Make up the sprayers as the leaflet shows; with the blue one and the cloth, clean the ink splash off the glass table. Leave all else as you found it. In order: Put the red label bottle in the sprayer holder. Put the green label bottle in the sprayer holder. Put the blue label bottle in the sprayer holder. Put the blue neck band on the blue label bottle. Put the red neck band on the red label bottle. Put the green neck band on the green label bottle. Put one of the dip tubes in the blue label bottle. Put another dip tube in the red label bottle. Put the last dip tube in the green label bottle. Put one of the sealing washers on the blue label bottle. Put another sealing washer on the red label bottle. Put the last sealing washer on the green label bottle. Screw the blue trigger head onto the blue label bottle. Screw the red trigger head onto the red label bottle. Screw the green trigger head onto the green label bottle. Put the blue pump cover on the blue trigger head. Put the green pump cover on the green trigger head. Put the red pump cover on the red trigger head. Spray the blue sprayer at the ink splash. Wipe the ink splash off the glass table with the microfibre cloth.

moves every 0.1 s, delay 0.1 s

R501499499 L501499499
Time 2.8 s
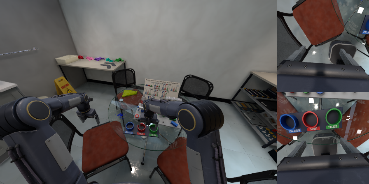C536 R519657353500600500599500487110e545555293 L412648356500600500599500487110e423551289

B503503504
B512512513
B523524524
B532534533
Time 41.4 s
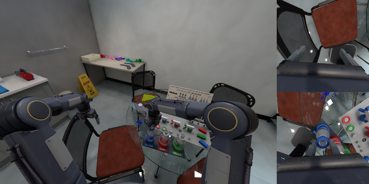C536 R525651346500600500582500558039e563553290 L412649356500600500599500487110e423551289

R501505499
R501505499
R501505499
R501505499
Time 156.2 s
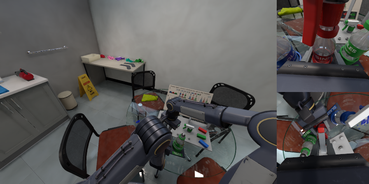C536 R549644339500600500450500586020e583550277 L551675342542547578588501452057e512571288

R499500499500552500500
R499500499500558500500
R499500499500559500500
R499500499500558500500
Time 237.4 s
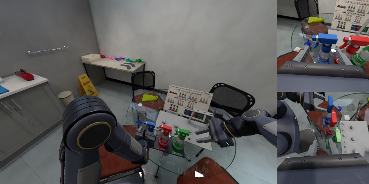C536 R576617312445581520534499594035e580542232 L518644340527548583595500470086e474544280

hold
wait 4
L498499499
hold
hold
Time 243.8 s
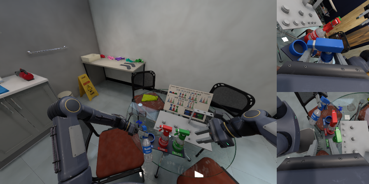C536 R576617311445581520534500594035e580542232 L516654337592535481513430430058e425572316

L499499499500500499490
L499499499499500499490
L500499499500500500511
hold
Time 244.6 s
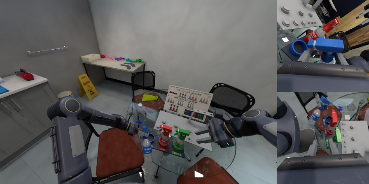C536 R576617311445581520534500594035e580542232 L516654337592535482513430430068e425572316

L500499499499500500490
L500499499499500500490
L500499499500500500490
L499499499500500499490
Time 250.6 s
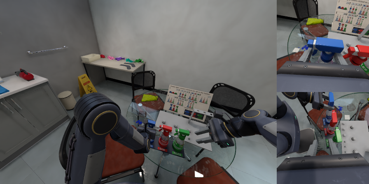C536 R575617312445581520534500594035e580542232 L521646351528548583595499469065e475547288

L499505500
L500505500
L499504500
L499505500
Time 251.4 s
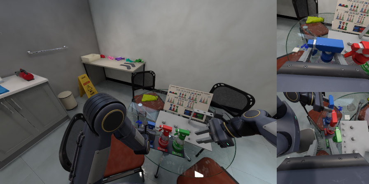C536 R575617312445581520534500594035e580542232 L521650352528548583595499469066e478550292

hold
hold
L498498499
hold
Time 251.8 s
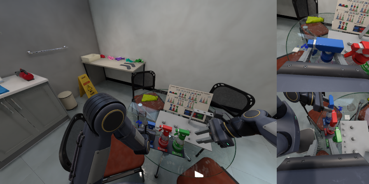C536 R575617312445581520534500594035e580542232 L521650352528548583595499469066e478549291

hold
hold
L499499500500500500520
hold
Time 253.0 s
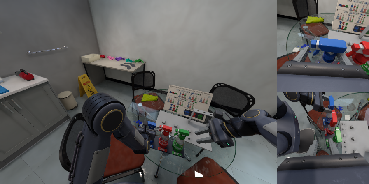C536 R575617312445581520534500594035e580542232 L521650352528548583595499469086e478549291

L499500499
hold
hold
hold
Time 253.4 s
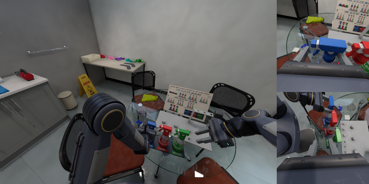C536 R575617312445581520534500594035e580542232 L521650352528548583595499469086e478549292

L496492487500502500500
L490485476499503498500
L476481476498501493500
L463481486496499488500
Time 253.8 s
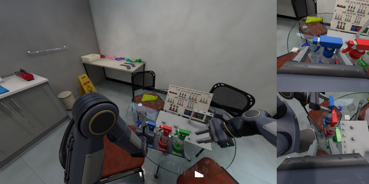C535 R575617312445581520534500594035e580542232 L516645345532548582594494467086e469545287

L455483502495496485500
L454485517496494484500
L461488532496496485500
L473491542497499486484
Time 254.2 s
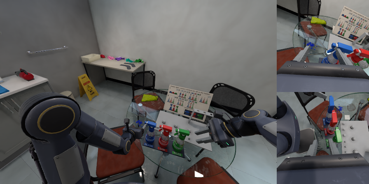C535 R576617312445581520534500594035e580542232 L499639351537546581592471474086e446543284

L491496549497504489500
L508502550496510492500
L519507549496513495500
L525511546496514498500
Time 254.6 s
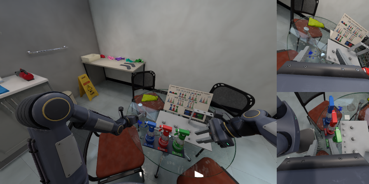C536 R576617312445581520534500594035e580542232 L498639370550544575585459468082e439547292

L528514545496513501500
L528516544496512504500
L527518543497509508500
L526521544498506511500
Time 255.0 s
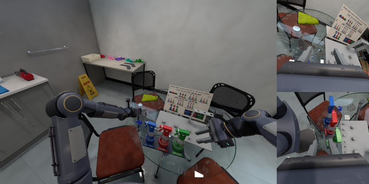C536 R576617311445581520534499594035e580542232 L510647392560552561580461455070e435565313

L525523543498502513500
L521524543497498515500
L518523540498494517500
L515521536499491517500
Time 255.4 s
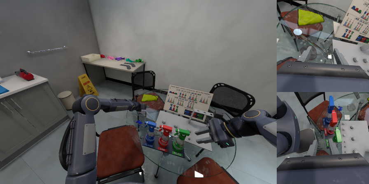C536 R576617311445581520534499594035e580542231 L518658411545566559588477459070e449576325

L513518533500489516500e560519509
L510519533500488514500e555528509
L508517529501489512500e547532508
L508514524501491509500e538533506
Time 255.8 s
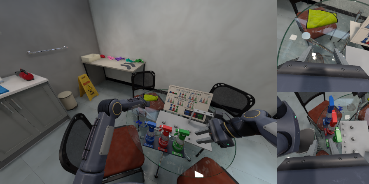C536 R575617311445581520534500594035e580542231 L521666425520574564597496474070e471587329

L506507513501495505500
L504502503
hold
L501499498500500500500
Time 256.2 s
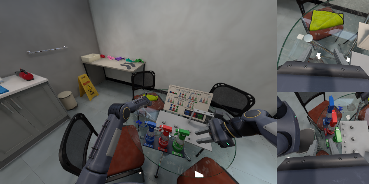C536 R575617311445581520534500594035e580542231 L522668429514574566598500479070e476591330

hold
hold
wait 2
L498499499
L497499499 B500500499
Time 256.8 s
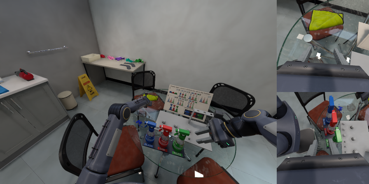C536 R575617311445581520534500594035e580542231 L522668429514574566598500479070e476592330

L496499499 B500500498
L495499499500499500500 B500500497
L494499500 B500500496
L493499500500499500500 B500500495
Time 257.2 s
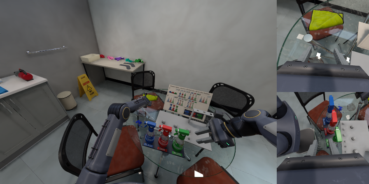C536 R575617311445581520534500594035e580542231 L521668429513574566598500480070e476591330

L491499500 B500500494
L489499499500499500500 B500500493
L488500499500498500500 B501500492
L487499500 B501500491
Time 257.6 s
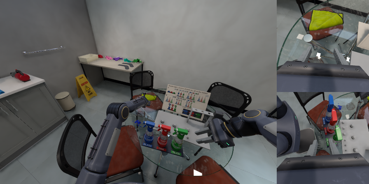C536 R575617311445581520534500594035e580542231 L517668429512574566598500481070e475590330

L486499500500498500500 B500500490
L484499499500497500500 B500500489
L484499499 B500500488
L483499500500498500500 B501501487
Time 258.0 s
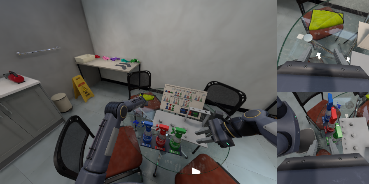C536 R575617311445581520534499594035e580542231 L511668429510574566599500485070e472588329

L481500500500497500500 B501501487
L480499499500497500500 B501500486
L478499498500497500500 B500500485
L479498498501497500500 B500500484
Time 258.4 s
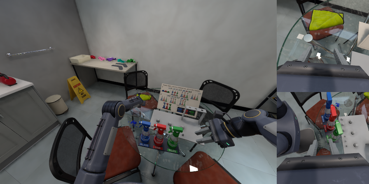C536 R575617311445581520534500594035e580542231 L504668429508574566599500488070e470585329

L476500498500496500500 B501500483
L475499498500496500500 B501500482
L475499498500497500500 B501500482
L474499497500497500500 B500500481
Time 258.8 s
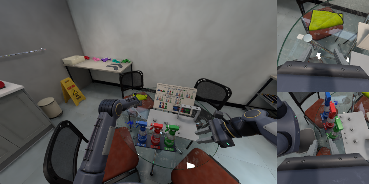C536 R575617311445581520534500594035e580542231 L494668429504574567600500494070e466582328

L473498497500496500500 B500500480
L472500496500495500500 B501500480
L472499496500496500500 B501501480
L471500496500496500500 B501501479
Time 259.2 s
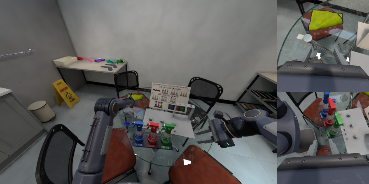C536 R575617311445581520534499594035e580542232 L484668428501574567600500499070e463580327

L470499494500496500500 B501500478
L470498494500495500500e488494498 B501500477
L469500493500495500500 B501500476
L469500493500495500500 B501500477
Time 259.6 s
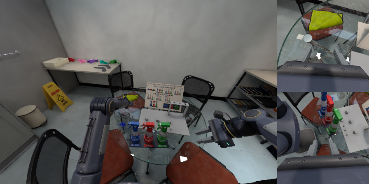C536 R575617311445581520534500594035e580542231 L471668426496574567600500505070e459577326

L469499492500495500500 B501500476
L468499491500495500500 B500500475
L467499491500495500500 B500501475
L468499490500495500500 B501501476
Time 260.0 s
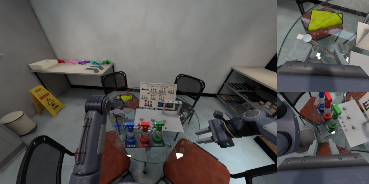C536 R575617311445581520534500594035e580542231 L456668423491574566599500513070e455574324

L468499490500495500500 B501500476
L468500489500495500500 B501500475
L468499488500495500500 B501500475
L467499487500495500500 B501500474
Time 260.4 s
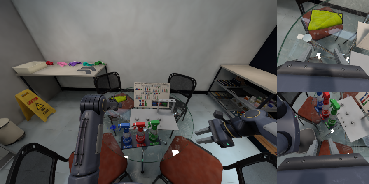C536 R575617311445581520534500594035e580542231 L444668419487574566598500520070e452572322

L467500487500495500500 B501500474
L469499486500495500500 B501501474
L468499485500495500500 B501501474
L469499486500495500500 B501500475
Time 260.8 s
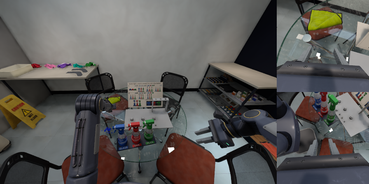C536 R575617311445581520534500594035e580542231 L429668413481574564596500528070e449569320

L468499484500495500500 B501500475
L471499484500495500500 B501500475
L470499483500495500500 B501500474
L471500484500495500500 B501500475
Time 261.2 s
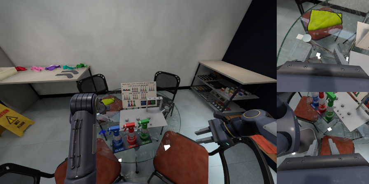C536 R576617311445581520534500594035e580542231 L416668407477574563594500535070e446567319

L471500483500495500500 B501500475
L472499483500495500500 B501501476
L472499482500495500500 B501501476
L472499482500495501500 B501500476
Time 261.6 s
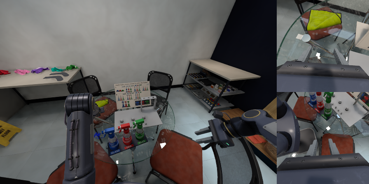C536 R575617311445581520534500594035e580542232 L405668400473574561591500541070e442566317

L474499482500496501500 B500500477
L476499482500496500500 B500500477
L475499481500495500500 B501500477
L477499482500496500500 B501500478
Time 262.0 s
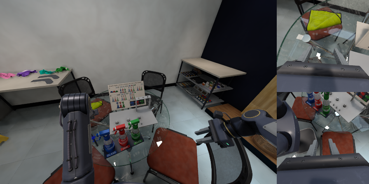C536 R576617311445581520534499594035e580542231 L392668392468574559588500547070e439565315

L478499483500496500500e495499497 B501500479
L477500481500496500500e496500498 B501500479
L480500482500496500500e496499498 B501501480
L480499482500496500500e493499497 B501501480
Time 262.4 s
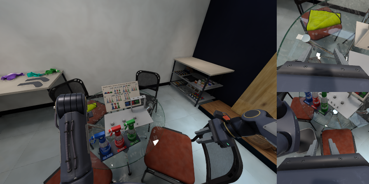C536 R576617311445581520534500594035e580542231 L383668385465574557585500553070e436564314

L481499483500496500500e493499497 B500500482
L482499483500496500500e493499497 B500500482
L484499484501497500500e494499497 B501500483
L484499484500497500500e494500497 B501500483
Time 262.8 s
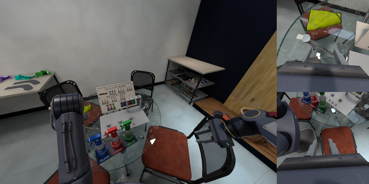C536 R576617311445581520534499594035e580542231 L375668378462574555582500557070e434563312

L484500484500497500500e494499497 B501500484
L486499485500497500500 B500500485
L486499486500497500500 B500500486
L488499487500497500500 B500500486
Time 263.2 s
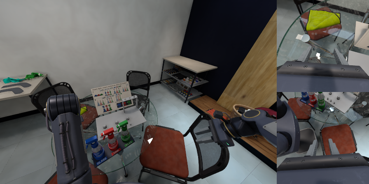C536 R576617311445581520534500594035e580542231 L369668371459574553579500561070e431563310

L489499488500497500500 B501500487
L490500488 B501500488
L490499488500498500500 B501500490
L492499489500498500500 B500501491
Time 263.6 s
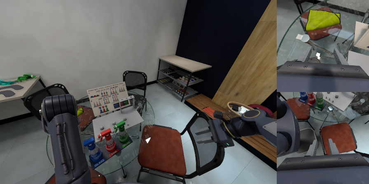C536 R576617311445581520534500594035e580542232 L364668367457574552577500564070e429563309

L492499490 B500501491
L493499492500499500500 B500500492
L494499493500498500500 B500500493
L496499494 B500500494
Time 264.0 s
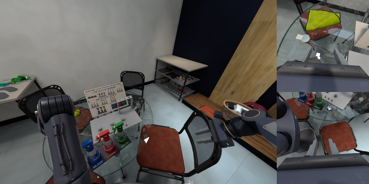C536 R576617311445581520534500594035e581542232 L361668363456574550576500565070e427562308

L496499494 B500500495
L497499495 B500500497
L498499497 B500500498
L499499498501499500500 B500500498
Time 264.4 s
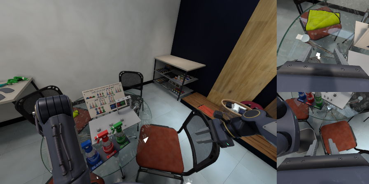C536 R576617311445581520534500594035e580542232 L359668361456574550575500566070e426562307

hold
L500500499
hold
hold
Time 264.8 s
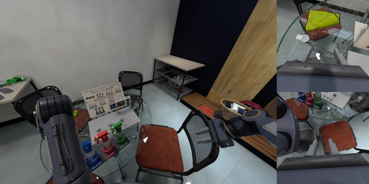C536 R576617311445581520534500594035e580542232 L359668361455574550574500567070e426563308

hold
L492500507
L484501515
L481502518
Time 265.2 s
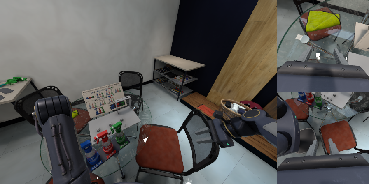C536 R576617311445581520534500594035e580542232 L355669364455574550574500567070e422564307

L483502516499500499500
L483502515
L480500515
L477502522500500500500
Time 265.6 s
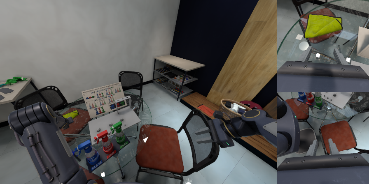C536 R576617311445581520534500594035e581542232 L347670371456575549574500567070e405569299

L470505529
L465508533500499499500
L466510532500499499500
L468513530500500499500
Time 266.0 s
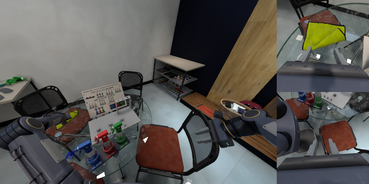C536 R576617312445581520534500594035e581542232 L333673384455576547573500568070e390587297

L471517528500500499500
L480519521
L489519514
L496511507
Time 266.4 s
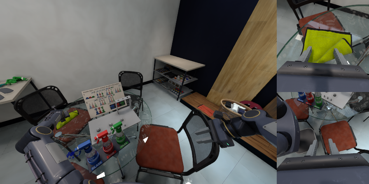C536 R576617311445581520534500594035e581542232 L323682392456577547573500569070e387608303

L500503503
hold
L502499500
hold
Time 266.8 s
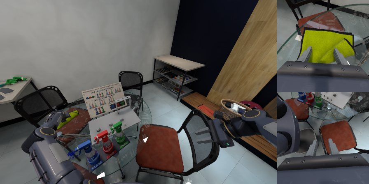C536 R576617311445581520534500594035e581542232 L323683393456577547573500568070e387609303

L501500499
L501503500
L501505500
L501504500
L501504499
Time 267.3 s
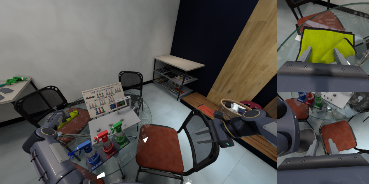C536 R576617311445581520534500594035e581542232 L323685393456577547573500568070e387611304

L501504499499499500500
L501505499
L501505500
L500506499
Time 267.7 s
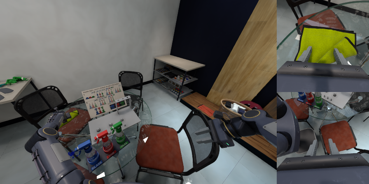C536 R576617311445581520534500594035e581542232 L323687394456577546572500569070e388612305

L501506499
L500499499500500500500
hold
L501500499
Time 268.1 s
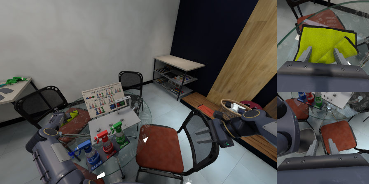C536 R576617312445581520534500594035e581542232 L323687394456577547573499569070e387613305

L501500499
hold
hold
L501500499499500500490
L501501499499500501490
